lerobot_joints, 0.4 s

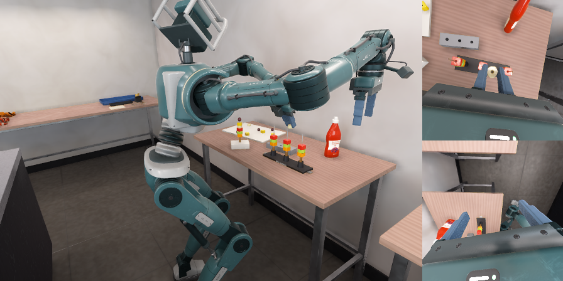R joints 109 64 -91 85 97 -107 82, 468 -409 306, 0 0 -100, -87 -50 0, 110. L joints 102 -2 -101 95 -107 89 113, 446 -70 198, 48 13 -87, 26 -97 0, 22. Torso joints 305. Base. Camera -161 -979 518, 24 91 -34, 96 -28 -6
{"right_j1.pos": 108.8, "right_j2.pos": 64.1, "right_j3.pos": -90.8, "right_j4.pos": 85.4, "right_j5.pos": 97.2, "right_j6.pos": -106.6, "right_j7.pos": 82.5, "right_grip.pos": 100, "left_j1.pos": 102.1, "left_j2.pos": -2.3, "left_j3.pos": -101.0, "left_j4.pos": 95.4, "left_j5.pos": -106.6, "left_j6.pos": 89.2, "left_j7.pos": 113.5, "left_grip.pos": 20, "t1.pos": 305.1, "forward.pos": 0.0, "left.pos": 0.0, "turn_left.pos": 0.0}

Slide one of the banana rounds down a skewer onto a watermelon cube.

{"right_j1.pos": 108.8, "right_j2.pos": 64.1, "right_j3.pos": -90.8, "right_j4.pos": 85.4, "right_j5.pos": 97.3, "right_j6.pos": -106.6, "right_j7.pos": 82.5, "right_grip.pos": 100, "left_j1.pos": 101.0, "left_j2.pos": -12.8, "left_j3.pos": -99.9, "left_j4.pos": 84.6, "left_j5.pos": -106.0, "left_j6.pos": 90.1, "left_j7.pos": 112.9, "left_grip.pos": 20, "t1.pos": 305.2, "forward.pos": -0.1, "left.pos": 0.1, "turn_left.pos": 0.0}
